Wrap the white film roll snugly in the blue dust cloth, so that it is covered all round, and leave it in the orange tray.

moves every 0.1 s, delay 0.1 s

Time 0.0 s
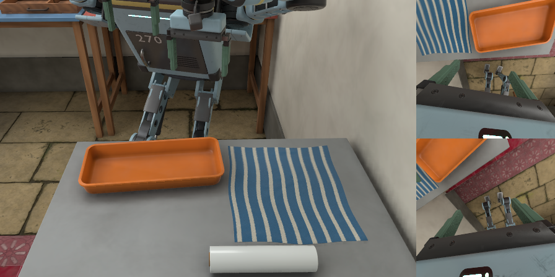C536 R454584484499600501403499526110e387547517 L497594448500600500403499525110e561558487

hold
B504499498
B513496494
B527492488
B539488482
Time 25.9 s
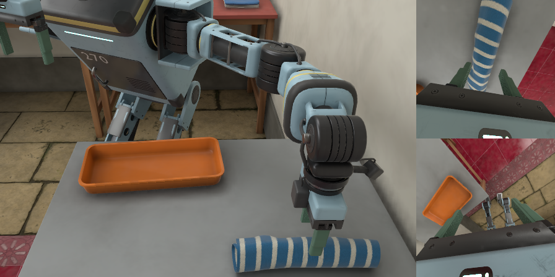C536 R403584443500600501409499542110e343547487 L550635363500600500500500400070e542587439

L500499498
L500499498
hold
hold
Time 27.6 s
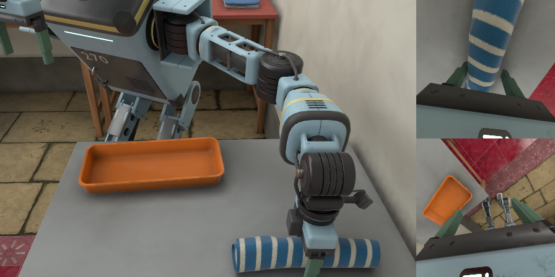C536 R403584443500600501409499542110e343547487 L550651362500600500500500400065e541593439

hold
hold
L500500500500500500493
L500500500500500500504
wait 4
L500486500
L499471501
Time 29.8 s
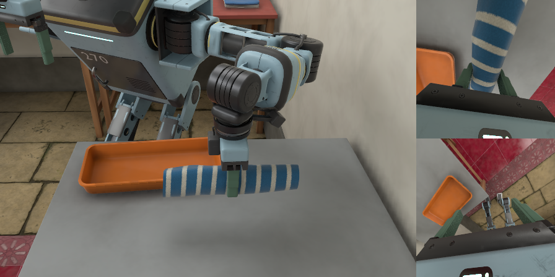C536 R403584443500600501409499542110e343547487 L512629392501600500505500400051e555589454

L459502533
L459502533501499500500
Re500501500 L459502533501498500500e493497491
L459502533500498501500
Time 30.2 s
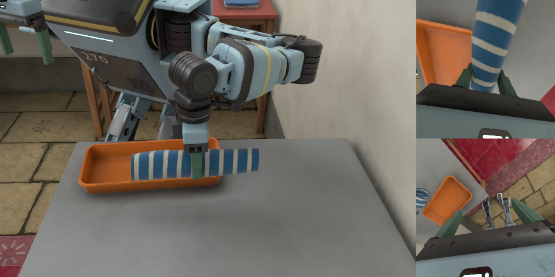C536 R403585443500600501409499542110e343547487 L494630406501600500508500400051e554589453

L459501532500498501500
L461502532
L466501527500499500500
L472500522500499500500
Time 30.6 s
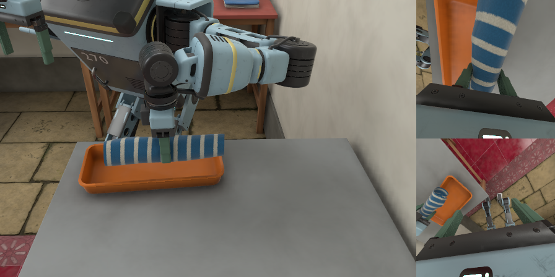C536 R403584443500600501409499542110e343547487 L477631420501600500510500401051e549588447

L482500515
L490500508501499501500
L496500503
hold
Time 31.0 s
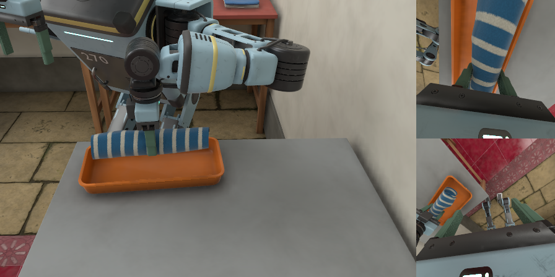C536 R403584443500600501409499542110e343547487 L470632425500600500511500401051e544587441

hold
L500510501
L500522502
L500530502e503505502
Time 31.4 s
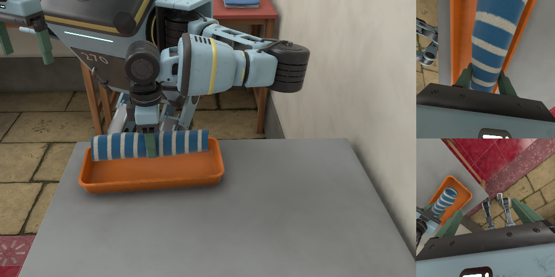C536 R403584443500600501409499542110e343547487 L470635425500600500512500401051e544588442

L499530501
L499525503
L499519506
L499513508
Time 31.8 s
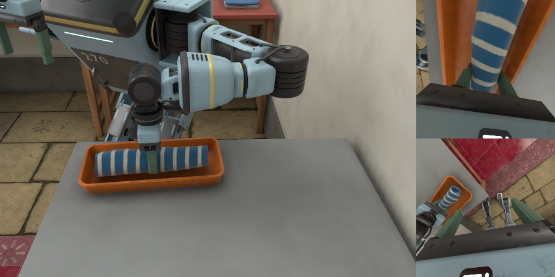C536 R403584443500600501409499542110e343547487 L470647427500600500512500401051e545591442

L499510509500500500517
L500505506
hold
hold
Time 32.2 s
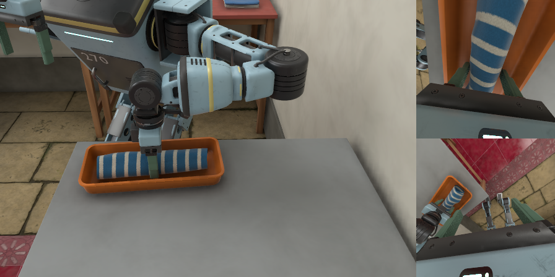C536 R403584443500600501409499542110e343547487 L469650429500600500512500401068e545592442

hold
hold
L500489500
L500476500
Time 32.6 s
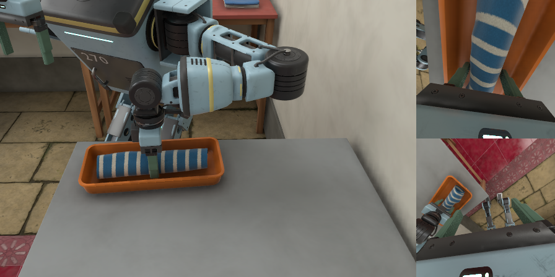C536 R403585443500600501409499542110e343547487 L470650429500600500512500401068e545592442

L500465500
L500458500
L500455502
Re500499500 L500456506e496484497
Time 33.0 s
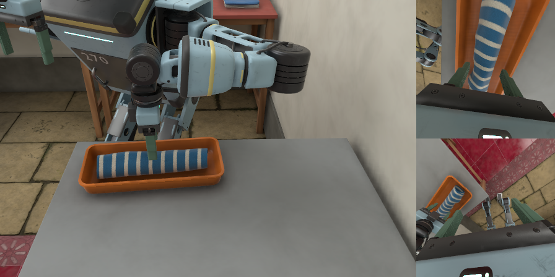C536 R403584443500600501409499542110e343547487 L469634429500600500512500401068e545588442

L500458511e496483498
L500462515
L500471515
L501481511
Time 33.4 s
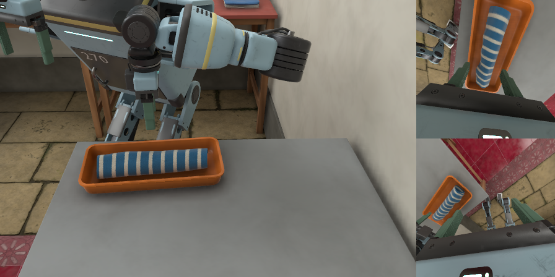C536 R403585443500600501409499542110e343547487 L469616435500600500511500401068e544582441

L501491506
L500498502
hold
hold
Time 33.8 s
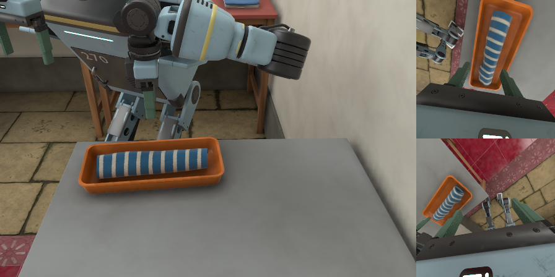C536 R403585443500600501409499542110e343547487 L469613437500600500511500401068e543580441

hold
L500500500
hold
hold
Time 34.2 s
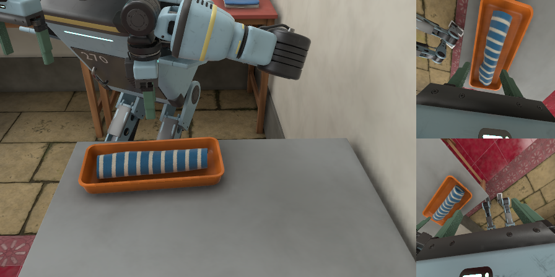C536 R403584443500600501409499542110e343547487 L469613437500600500512500401068e543580441

hold
hold
hold
hold
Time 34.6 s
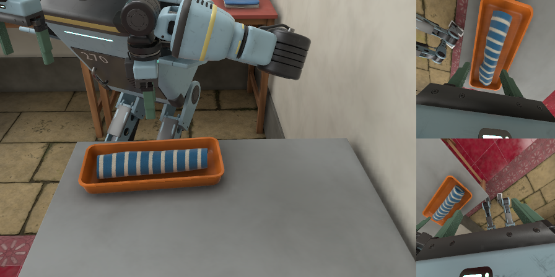C536 R403584443500600501409499542110e343547487 L469613437500600500512500401068e543580441

done
